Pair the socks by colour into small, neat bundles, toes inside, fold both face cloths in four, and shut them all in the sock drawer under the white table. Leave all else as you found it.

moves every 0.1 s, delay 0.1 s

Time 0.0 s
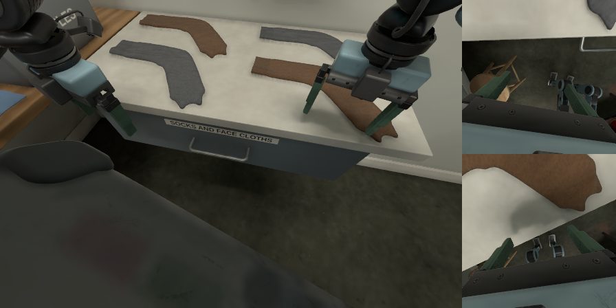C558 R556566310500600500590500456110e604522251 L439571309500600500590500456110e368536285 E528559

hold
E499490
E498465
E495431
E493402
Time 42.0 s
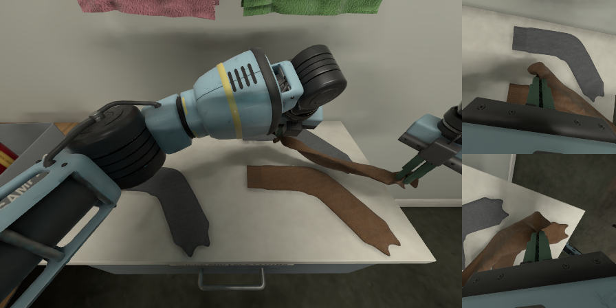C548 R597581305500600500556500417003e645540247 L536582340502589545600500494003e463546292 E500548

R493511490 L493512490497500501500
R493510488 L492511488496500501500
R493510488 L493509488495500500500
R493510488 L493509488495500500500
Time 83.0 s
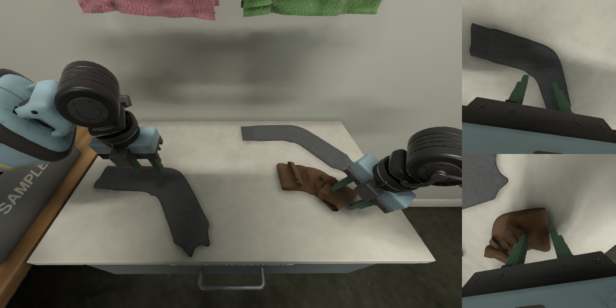C548 R576605306485597519557524421046e644542249 L453588311500599514600500503042e385550271 E500548

hold
hold
R501502499
R502503499500500499500
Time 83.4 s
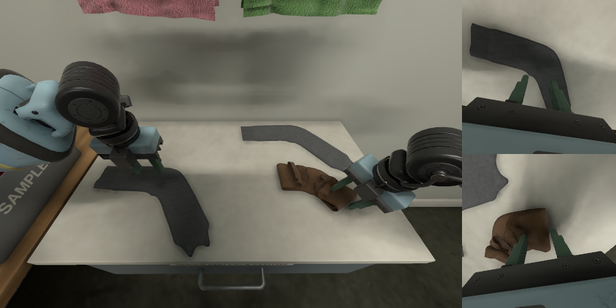C548 R576605306485597519557524421046e644541249 L453588311500599514600500503042e385550271 E500548

R503504499
R502504499
R502504498
R502503498
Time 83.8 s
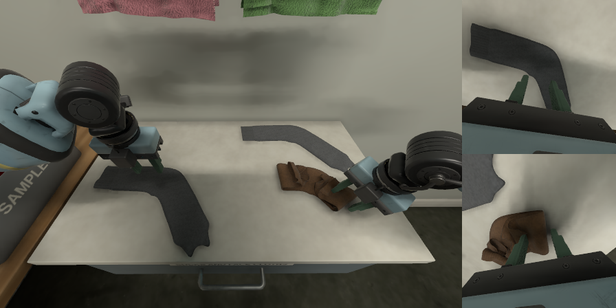C548 R577607306486597519557524421046e644542248 L453588311500599514600500503042e385550271 E500548

R502502499
hold
hold
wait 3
R499502501
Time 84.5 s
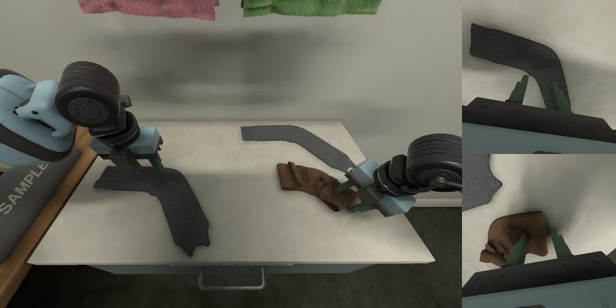C548 R578607305486597519557524421046e645542248 L453588311500599514600500503042e385550271 E500548

R499503501
R500503501
R500503500
R500503500
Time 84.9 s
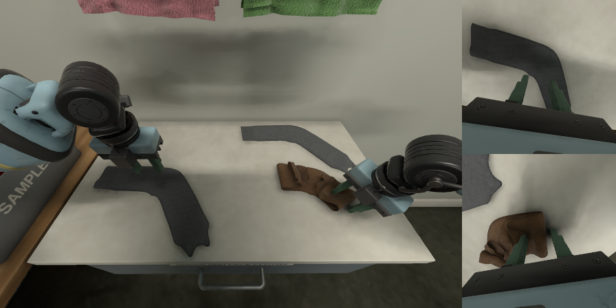C548 R578608306486597519557524421046e645543248 L453588311500599514600500503042e385550272 E500548

R499503501500500500493
R498503502
R497503504500500500491
R497503505
R498502504500500500490
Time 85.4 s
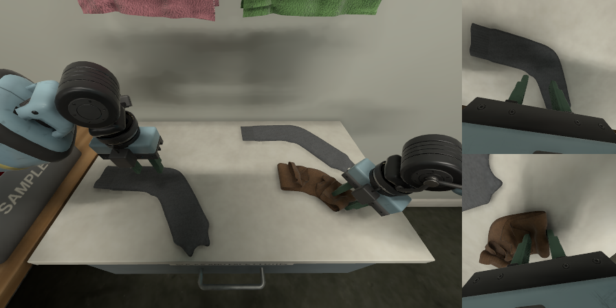C547 R577609307487597519557523421032e644543250 L453588311500599514600500503042e385550272 E500548

R497502504500500501490
R498502503500500500490
R498502503
R498503503500500500494
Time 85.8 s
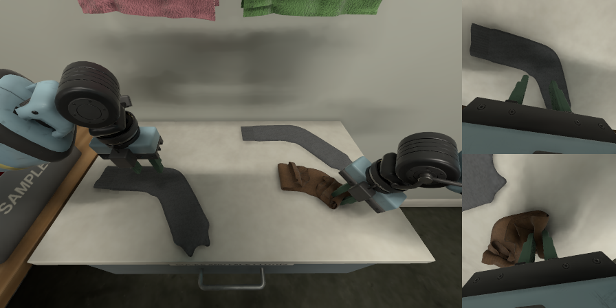C548 R576609308486597519557524421014e643543251 L453588311500599514600500503042e385550272 E500548

hold
R500502501
hold
hold
R500503500
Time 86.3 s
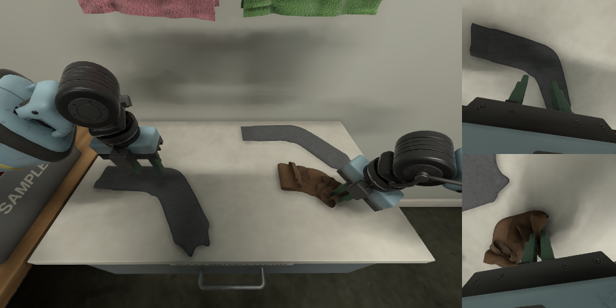C547 R575609309486597520557524421009e643543252 L453588311500599514600500503042e385550272 E500548

hold
hold
hold
hold
R500502500
hold
hold
R500503500
hold
hold
hold
hold
hold
hold
hold
hold
R500502500
hold
R500503500
hold
hold
hold
hold
R500502500
hold
hold
R500503500
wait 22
R500502500
hold
hold
hold
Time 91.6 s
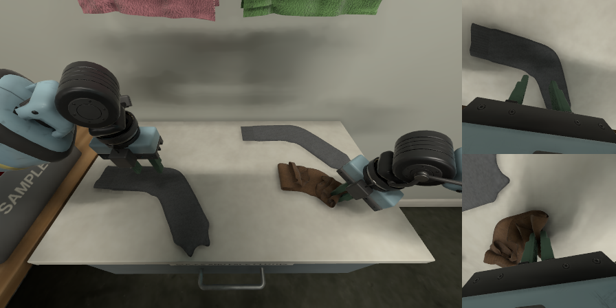C547 R575609309486597520557524421009e643543252 L453588311500599514600500503042e385550272 E500548

R500500500500499498500
R500497500500499496500
R498493501500498494500
R497489502501498492500
R496487503501497489500
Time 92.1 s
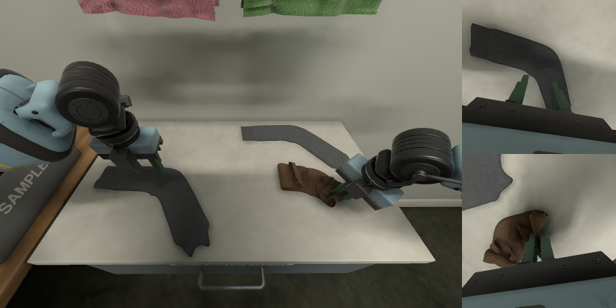C548 R575607309491598520559522423008e642542254 L453588311500599514600500503042e385550271 E500548

R494486503501496488500
R492485504500494488500
R491486505498493487500
R490488506498492487500
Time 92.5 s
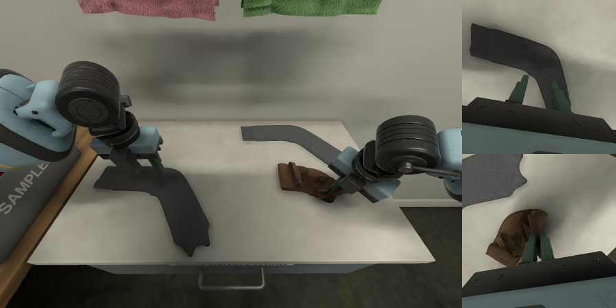C548 R572601311506597521567512427008e636539263 L453588311500599514600500503042e385550272 E500548

R489490506498492488500
R489492506497491489500
R489495506497490490500
R488496507497490490500
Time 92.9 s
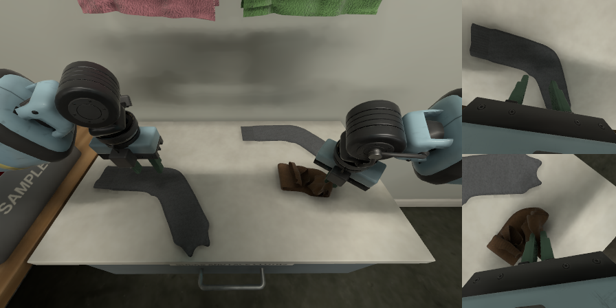C548 R568597313521596520576497436008e627535274 L453588311500599514600500503042e385550272 E500548

R488496507497490490500
R488497506496490491500e477492518
R488499506495489491500e479492516
R488501507495489491500
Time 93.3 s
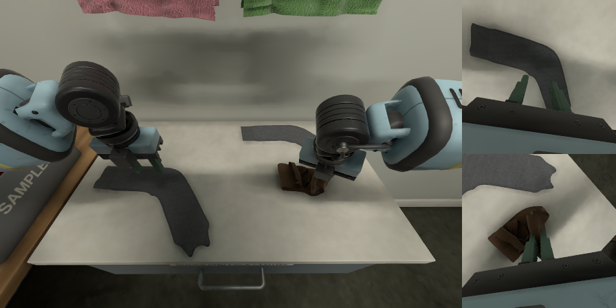C548 R562595316532593520584482448008e617532282 L453588311500599514600500503042e385550271 E500548

R488502507495490492500
R488504507494490492500
R488505506494490492500
R488506506493490492500
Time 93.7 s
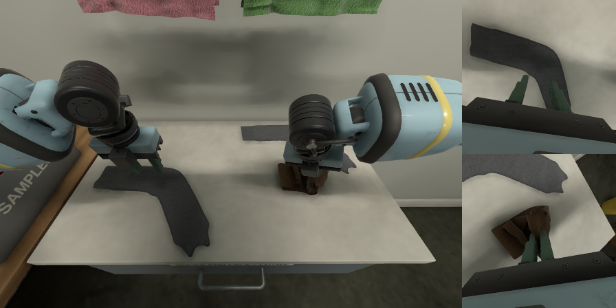C548 R557595319541589518587467464008e607531288 L453588311500599514600500503042e385550272 E500548

R489506506492490493500e476495511
R489508506491491494500e475492510
R490510506490492495500e476496510
R492512505491493495500
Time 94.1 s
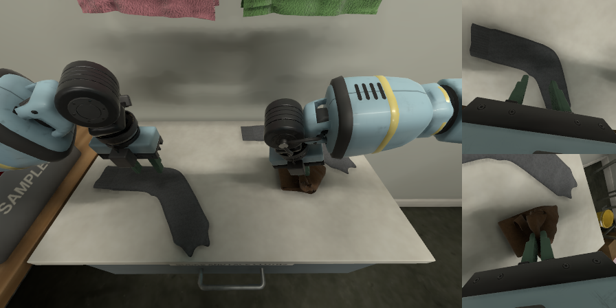C548 R552598321548586514587454481008e596530293 L453588311500599514600500503042e385550272 E500548

R493511504492494496500
R495508502494495498500
R497506501496497499500
R499503501498498499500
